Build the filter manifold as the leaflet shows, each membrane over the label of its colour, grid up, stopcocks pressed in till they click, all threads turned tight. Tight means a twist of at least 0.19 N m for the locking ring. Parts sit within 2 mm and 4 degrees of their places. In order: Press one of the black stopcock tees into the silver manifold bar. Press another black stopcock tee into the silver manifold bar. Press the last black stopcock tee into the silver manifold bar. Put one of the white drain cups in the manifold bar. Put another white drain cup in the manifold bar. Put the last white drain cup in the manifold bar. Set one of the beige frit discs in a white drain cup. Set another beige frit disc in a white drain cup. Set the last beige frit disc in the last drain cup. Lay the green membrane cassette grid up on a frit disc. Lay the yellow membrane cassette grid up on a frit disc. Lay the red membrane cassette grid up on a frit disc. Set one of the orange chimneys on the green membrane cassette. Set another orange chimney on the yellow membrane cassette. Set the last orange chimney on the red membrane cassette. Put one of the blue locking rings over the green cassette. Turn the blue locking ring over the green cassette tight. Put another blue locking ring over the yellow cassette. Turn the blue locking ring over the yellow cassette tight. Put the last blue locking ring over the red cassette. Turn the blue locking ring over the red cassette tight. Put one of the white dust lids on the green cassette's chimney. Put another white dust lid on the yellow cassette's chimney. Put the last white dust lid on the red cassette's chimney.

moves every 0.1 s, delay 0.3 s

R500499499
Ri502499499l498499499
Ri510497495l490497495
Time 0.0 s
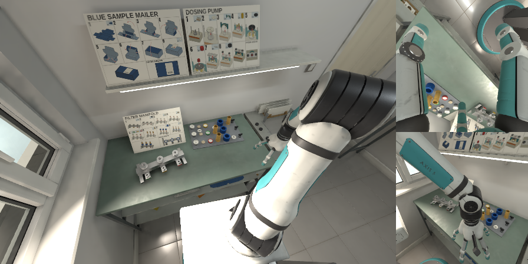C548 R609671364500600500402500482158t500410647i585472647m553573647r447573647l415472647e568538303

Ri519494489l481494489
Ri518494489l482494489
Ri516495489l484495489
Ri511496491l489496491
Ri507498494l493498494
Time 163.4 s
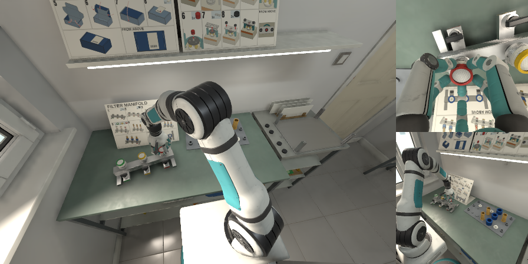C548 R453673372500600500432500573041t500471647i526491647m516522648r483523647l472491647e509548312

hold
Rm501501500
hold
hold
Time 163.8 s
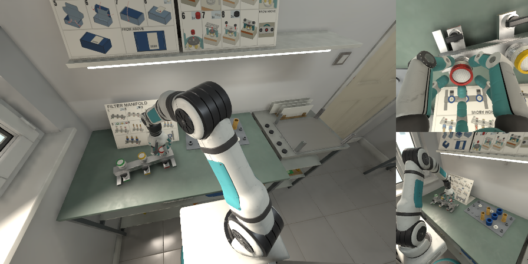C548 R453673372500600500432500573051t500466647i532489646m520528647r480527647l468489647e509548312

Ri500501500
R501494499t500501500i499501500m499499500r501499499l501500500
R501485499
R503479500500501500500
R507477502500502499500
R516482505500504500500
R527491509500507500500
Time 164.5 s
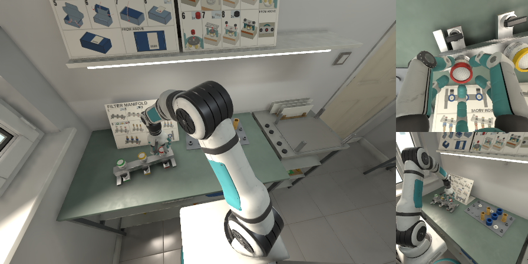C548 R453669371500600500432500573050t500467647i532490646m519527647r481526646l468490647e511546310

R538498514500511500500
R545502517500514500500
R549503519500515500500
R551503519500515500500
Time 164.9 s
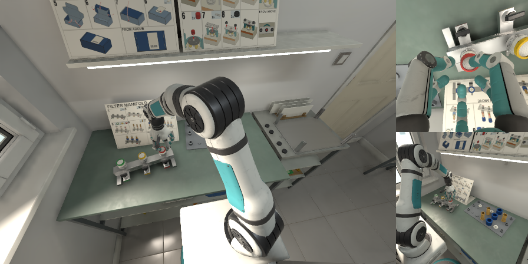C548 R459663374500600500436500577049t500467647i531490646m519527647r481526646l469490647e515544310

R551503519500515499500
R551504519500514499500
R551503519501515500500
R551503519501515500500
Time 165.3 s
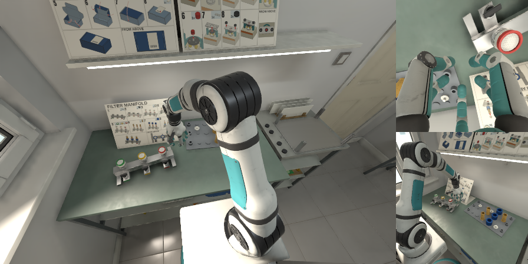C548 R479665382499600499455500589049t500467647i531490646m519527647r481526646l469490647e523542312

R551503519500515499500
R550503519500515499500
R550504519500515500500
R551504519501515500500
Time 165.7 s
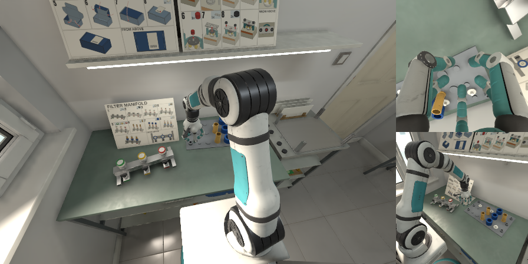C548 R503667392499600500478500598049t500467647i531490646m519527647r481526646l469490647e532542316

R549503518501514499500
R545502517500513499500
R537502514500511500500
R528501510500508500500
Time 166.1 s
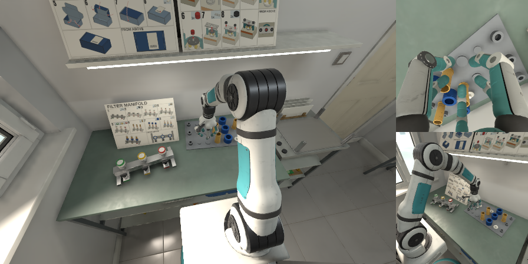C548 R525669401499600500501500600049t500467647i531490646m519527647r481526646l469490647e539544321

R517501505500505499500
hold
R501499499
hold
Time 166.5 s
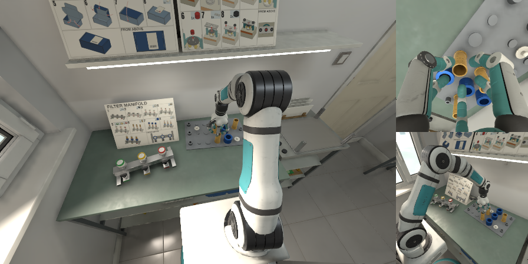C548 R538670406499600499514501599049t500467647i531490646m519527647r481526646l469490647e543546324

hold
hold
hold
R500499499
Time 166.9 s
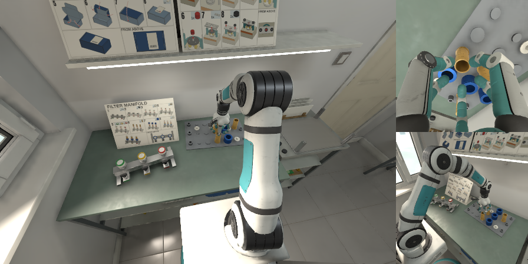C548 R540670407500600499516501599049t500467647i531490646m519527647r481526646l469490647e544547325

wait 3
R501510499501500501500
R501521499
R501530500
R500532500
R500528499
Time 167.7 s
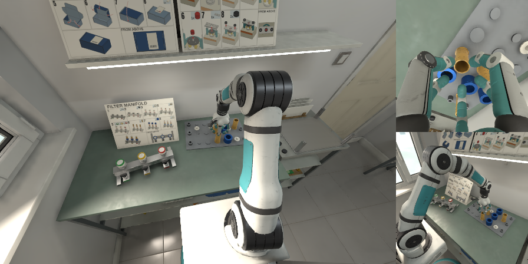C548 R539671407500600500516500599049t500467647i531490646m519527647r481526646l469490647e544547325

R501519499
R501509499
hold
hold
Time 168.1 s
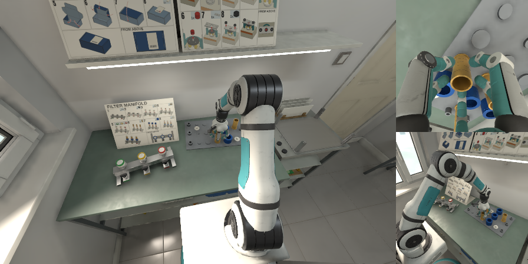C548 R539684407500600500516500599049t500467647i531490646m519527647r481526646l469490647e544553332

Rt500502500i499500500m499498500r501499500l502501500
Rt500505500i496501500m497496500r502497500l505502500
Rt500505500m497496500l505502500
Rt500505500i496502500m497496500r502497500l505502500
Rt500505500i496502500m497496500r503497500l506502500
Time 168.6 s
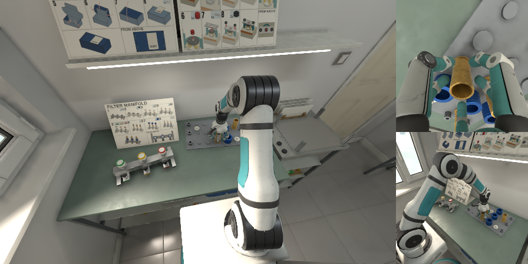C548 R539687407500600500516500599049t500468647i531490646m519526647r481526646l469490647e544554333

Rt500505500i496502500m497496500r503497500l506502500
Rt500505500i495501500m497495500r503496500l506502500
Rt500503500i495501500m500499500r502496500l501500499
Rt500500499i495501500r499500500
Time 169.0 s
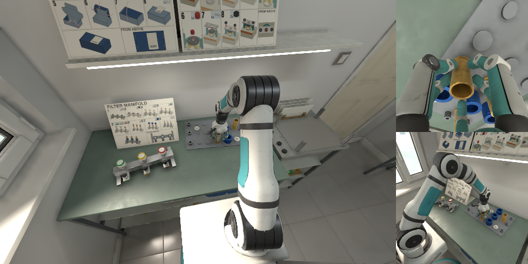C548 R539687407500600500516500599038t500474647i527492646m515522647r484522646l475492647e544554333

Rt500503499i497501499m497495498r502498499l506502498
Rt500507497i494502496m494491496r505494496l511504496
Rt500506498i496501497m495493497r504495497l509503497
hold
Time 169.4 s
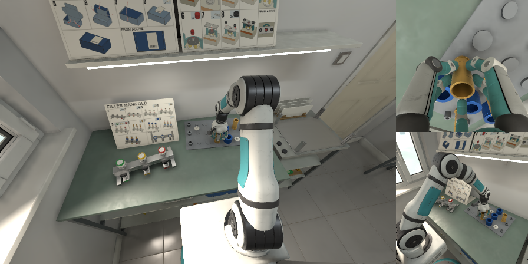C548 R539687407500600500516500599033t500476647i522493647m515520647r485521647l477493647e544554333

Ri495502498m495494497
hold
Rm494494497r503495498
hold
R501497499
R500489498m494493496
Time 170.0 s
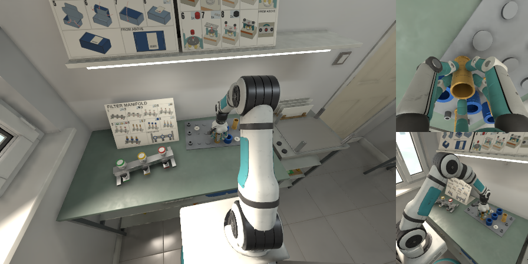C548 R539687407500600500516500599032t500477647i523493646m515520647r486520646l478493647e544554333

R497480497500499500500i494502497l508503496
R487477494500497500500m494492496r504494497l509503496
R477480490500495500500
R465483485500493500500
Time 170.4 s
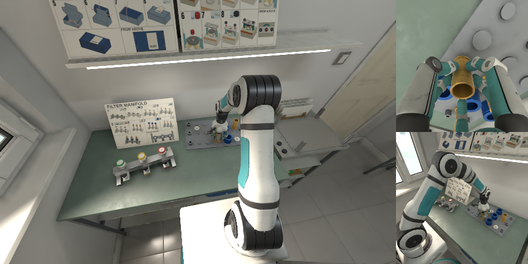C548 R539684406500600500516500599032t500478647i523493646m514520647r486520646l478493647e544553332

R456484481500492500500t500506497
R451483480500491500500
R451484479500491500500r505494497
R451484479500491500500i493502497
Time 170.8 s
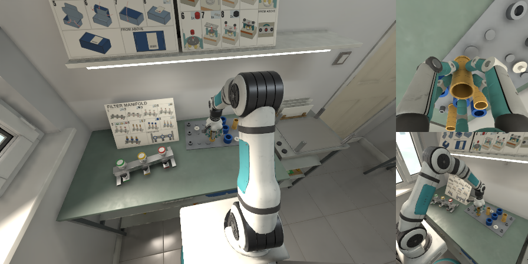C548 R527676402500600500508500600032t500478647i522493646m514520647r486520646l478493647e540548325

R451484479500490501500l510503496
R451484480500490501500
R452484480500491501500
R452484479499491500500
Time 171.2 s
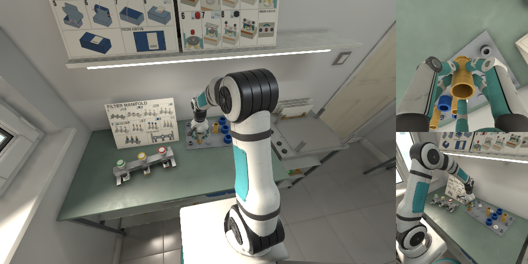C548 R506669393501600501494499600031t500478647i522493646m514520647r486520646l478493647e532543318

R452483479499490500500
R452483480500490501500
R451484480500491501500
R451486479500491501500
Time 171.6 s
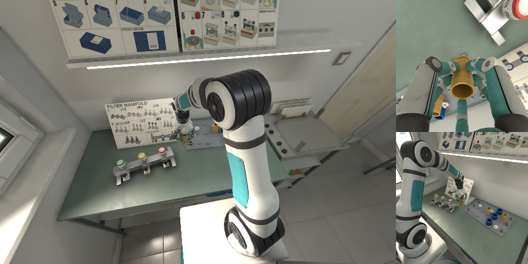C548 R481662383501600500478500597031t500478647i522493646m514520647r486520646l478493647e524541310

R451487479500490501500
R451490479500490500500
R450492479499490500500
R450493479499490501500
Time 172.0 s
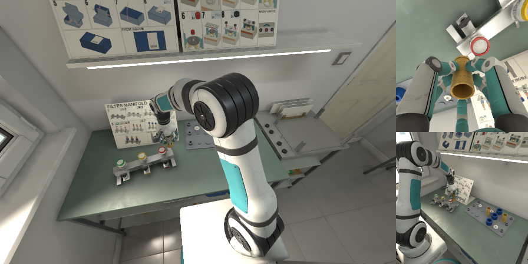C548 R462656376500600501466499594031t500478647i522493646m514520647r486520646l478493647e519541307

R450493479500491501500
R450493478500491501500
R450493478500490501500
R450493479500490500500
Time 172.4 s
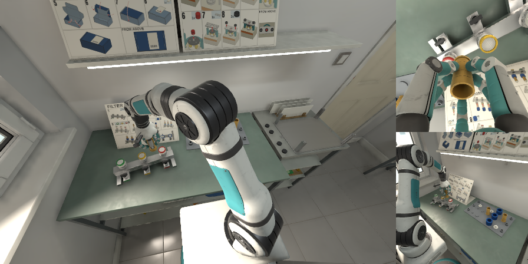C548 R437653366500600500451500587031t500478647i522493646m514520647r486520646l478493647e507546305

R450493479500490500500
R453494480500491501500
R459494482500492501500
R469495486500494501500
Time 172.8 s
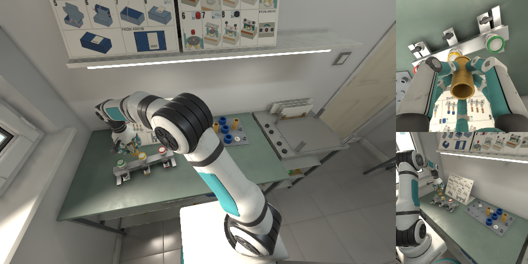C548 R418651358501600500440500580031t500478647i522493646m514520647r486520646l478493647e499551305

R479496490500496501500i494502497m493492495r505493496l509504495
R490497495
R498498498500499500500
hold
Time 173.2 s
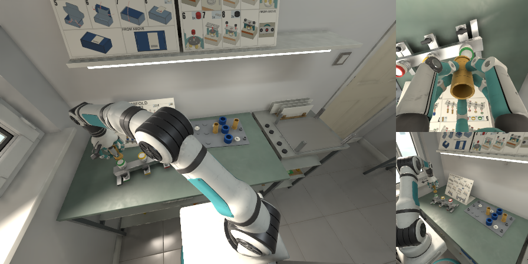C548 R401649350500600500431500573031t500478647i522493646m514520647r486520646l478493647e488560304

hold
R501499499500500501500
hold
R502504500
R501512500
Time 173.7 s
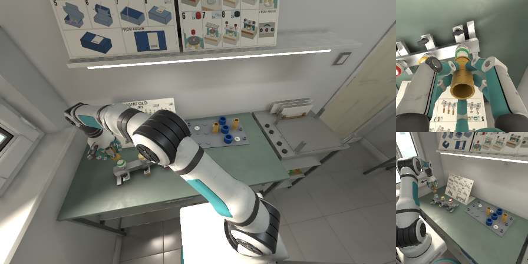C548 R400649350500600500431500572031t500478647i522493646m514520647r486520646l478493647e487560303

R501518500
R501518500
R501514500
R501511500
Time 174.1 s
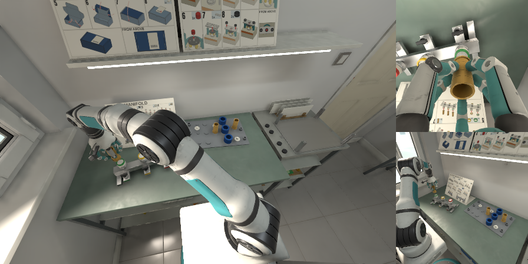C548 R399653350500600500431500572031t500478647i522493646m514520647r486520646l478493647e486562304

R502508499
R502506499
R501503499
hold
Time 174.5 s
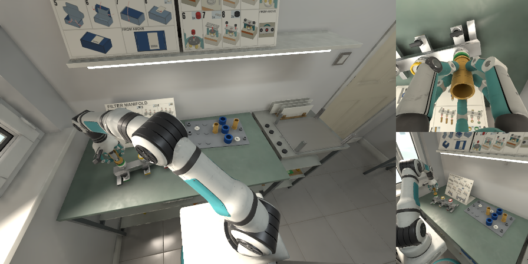C548 R399659351500600500431500572031t500478647i522493646m514520647r486520646l478493647e485563305

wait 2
R502499499t500508497i490504496m491489494r507490495l513504495
Rt500506497i492503497m493491495r505492496l510503496
Rt500502499i497501499m498497499r502497499l503501499
Rt500499500i501500500m500501500r500501500l499500500
Rm500501500r500501500
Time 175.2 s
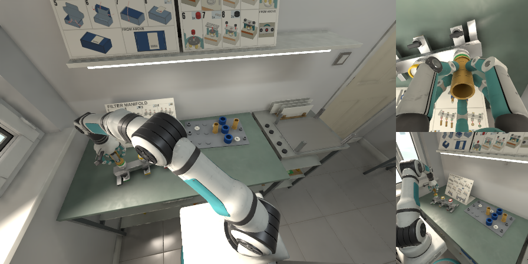C548 R400661351500600500431500572031t500478647i522493646m514520647r486519646l479493647e485564305

Rt500499500i501500500m500501500r500501500l499500500
Rt500499500i501500500m501501500r499501500
Rt500497499i503499499m502502499r498502499l497499499
Rt500493500i506498500m504505499r496505500l493498499
Rt500491500i509497500m505506499r495507500l491497499
Ri506498500
Ri503499500m502502500r498502500
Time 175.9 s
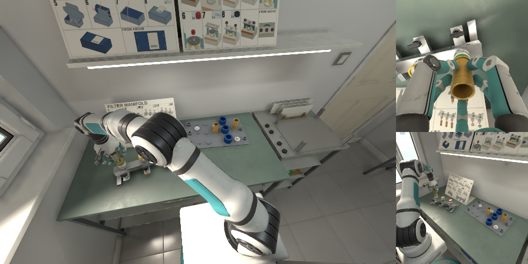C548 R400661351500600500431500572038t500474646i525492646m516522647r484522646l476492647e485564305

hold
R502497499
R501489499
R501479499t500501500i499500500m499499500r501499500l501500500
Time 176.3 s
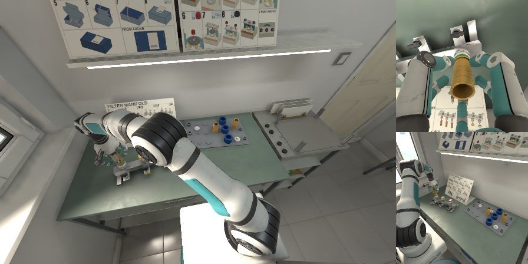C548 R400661351500600500431500572052t500466647i532490646m520527646r480528646l468490646e485564305

R501470499t500503499i497501499m498497499r502497499l504501499
R502466500t500506498i492502497m495494497r505493497l508502497
R506469502500501500500t500501500i500499500m500500501r500500501l501500500
R512477505500502500500t500498501i502499501m501502501r499502501
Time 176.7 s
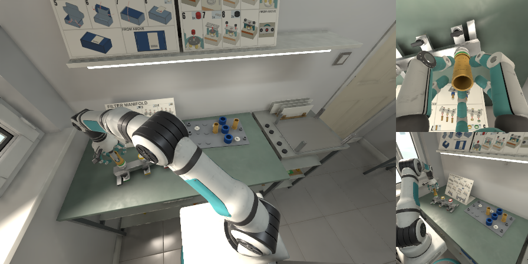C548 R400655351500600500431500572051t500467647i532490646m520527646r480527646l468490646e486562304

R523489511500503500500
R533500518500505500500
R542506523500507500500
R547508525500508500500
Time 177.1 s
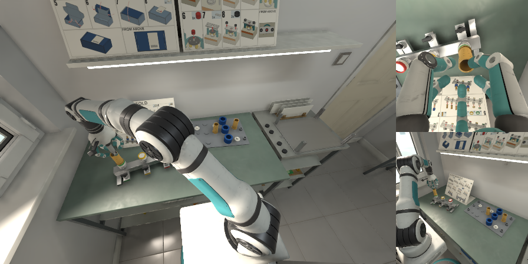C548 R403644353499600500432499573047t500468646i530490646m519526646r482526646l470490646e490558304

R550508526500508500500
R550508526500507500500
R549509526500507500500
R549509526500508499500
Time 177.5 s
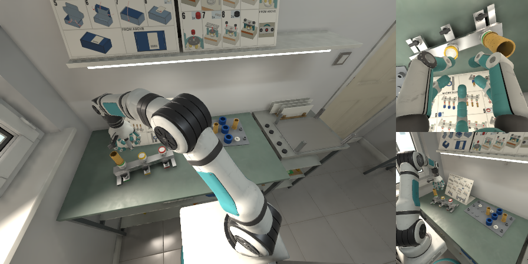C548 R421647363499600500440500580049t500468647i530490646m519526646r481526646l470490646e499551306

R549508527500508499500
R550508526500508500500
R550509526501508500500
R549509526501508500500
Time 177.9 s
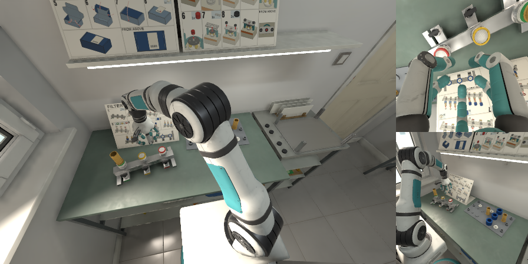C548 R442651375499600500450500586049t500468647i530490646m519526646r481526646l470490646e508547309

R549509527500508499500
R549508527500508499500
R549509526500508500500
R549509526500507500500
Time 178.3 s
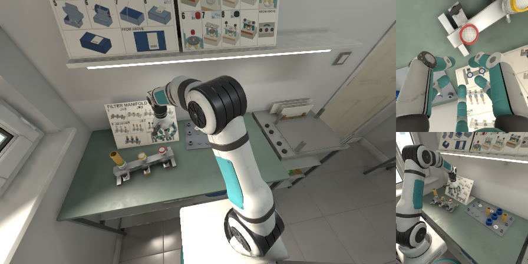C548 R462655387499600500460500592049t500468647i530490646m519526646r481526646l470490646e516545313

R549508526501507500500
R549508527501508500500
R549508526500508499500
R549509526500508499500
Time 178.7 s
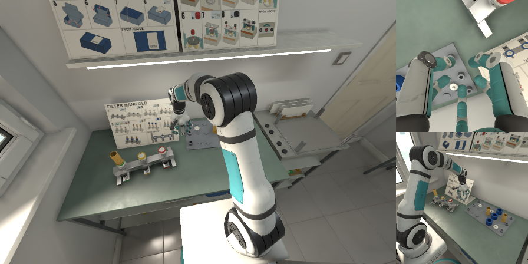C548 R483660398499600499471500596049t500468647i530490646m519526646r481526646l470490646e523546318

R549509526501508500500
R549509526501508500500
R549508527500508500500
R549508526500508499500
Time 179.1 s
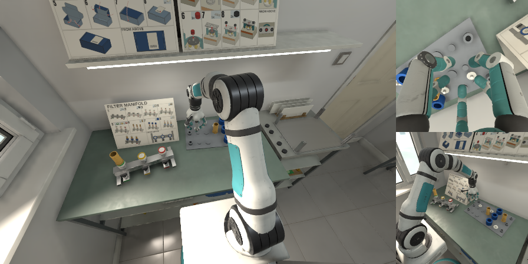C548 R504664410499600500483500599049t500468647i530490646m519526646r481526646l470490646e529549325

R546508525501507499500
R541507522501506500500
R532505516500505500500
R522504511500504500500
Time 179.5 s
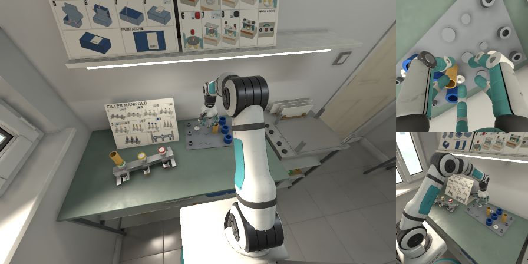C548 R525668422499600500495500600049t500468647i530490646m519526646r481526646l470490646e537554333

R511502505
R504499501
hold
hold
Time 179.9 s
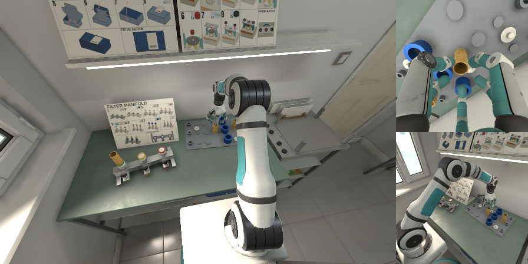C548 R537671429499600500502500600049t500468647i530490646m519526646r481526646l470490646e543560339

R500509498500500499500
R501520498
R501529498500500499500
R501531499
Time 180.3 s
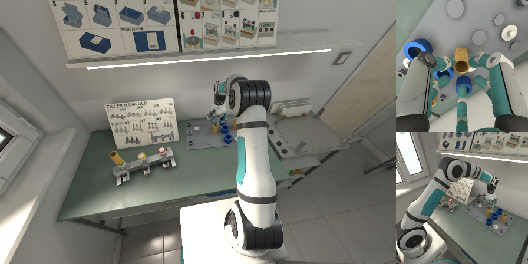C548 R537671429499600500502500600049t500468647i530490646m519527646r481526646l470490646e543560339

R501526499
R501518499
R501509499
hold
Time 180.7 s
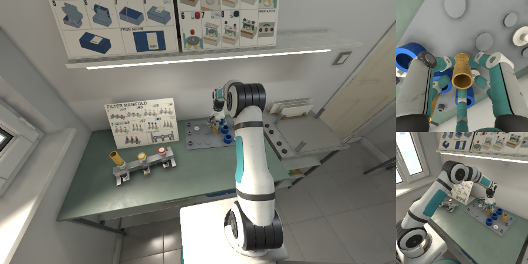C548 R537683429501600500501500600049t500468647i530490646m519526646r481526646l470490646e542565342

hold
Rt500502500m500499500r500499500l501500500
Rt500505500i497501500m498496500r502496500l504501500
Rt500505500
Rt500505500i496501500m497497500r503496500l504501500
Rt500505500i496501500m497497500r503496500l504502500
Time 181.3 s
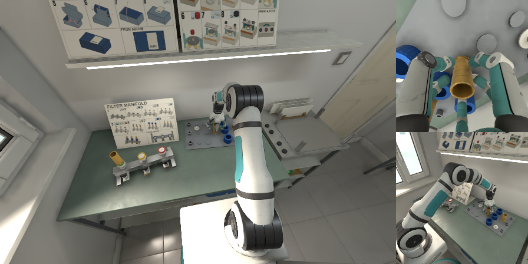C548 R537687429501600500502500600049t500468647i530490646m519526646r481526646l470490646e542567344

Rt500505500i496501500m497497500l504502500
Rt500505500i496502500m497496500r503496500l504502500
Rt500505500i496502500m497496500r503496500l504501500
Rt500500499i496502501m501500500r500501500l504501501
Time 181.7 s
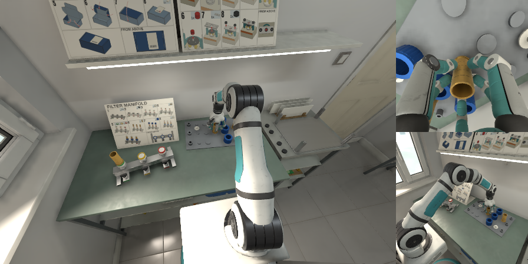C548 R537687429501600500502500600038t500474647i527491646m516522646r484522646l474491646e542567344

Rt500502499i500500501m499499499r501498499l501500500
Rt500506498i496501498m496494497r504494497l505502497
Rt500508497i493502496m494492496r506491496l508502496
Ri493502496
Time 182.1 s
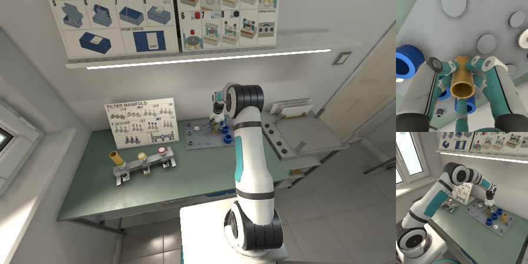C548 R537687429501600500502500600034t500477647i523493647m515521647r485521647l477493648e542567344

hold
Rr506493496
hold
hold
R499489498
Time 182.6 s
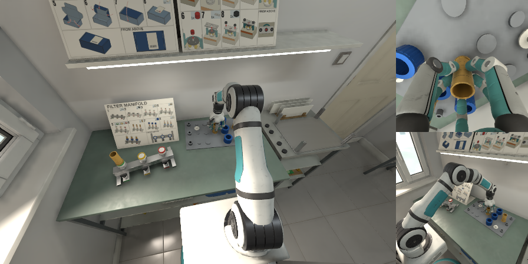C548 R537687429501600500502500600031t500478647i522493646m515520647r486520647l478493647e542567344

R497479496500499500500
R488476491501497500500
R478480485500494500500
R466483479500491500500
R458485474500490500500l506503496
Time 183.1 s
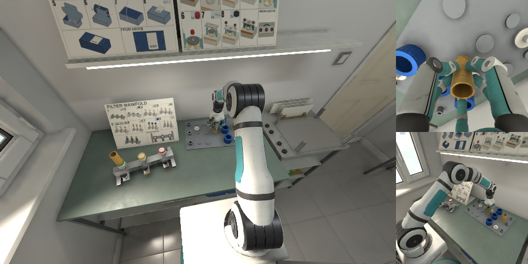C548 R536681428501600500500500600031t500478647i522493646m515520647r486520647l478493647e541563341

R454485471500489500500
R453485470499488500500
R453485470499488501500
R454485471500489501500
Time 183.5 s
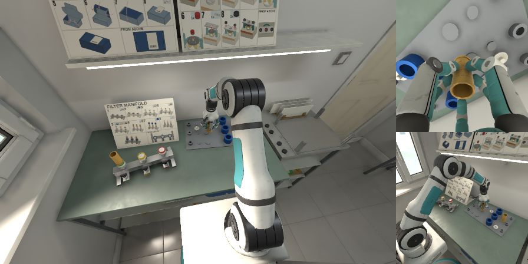C548 R523675420501600501489499599031t500478647i522493646m515520647r486520647l478493646e536557335

R454485471500489500500
R454486470499488500500
R454486470499488501500i493503496m493494496r505492496l506502497
R455485471500488501500
